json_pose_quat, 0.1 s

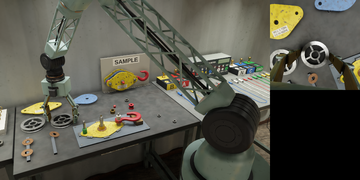R 457 -703 19, 0 0 -100, -87 50 0, 134. Camera 520 376 694, -38 -82 -44, -91 42 1
{"arm": {"position": [0.457, -0.703, 0.019], "rotation": [0.000, -0.501, 0.866, -0.001], "gripper": 0.134}}

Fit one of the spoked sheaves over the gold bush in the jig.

{"arm": {"gripper": 0.105}}
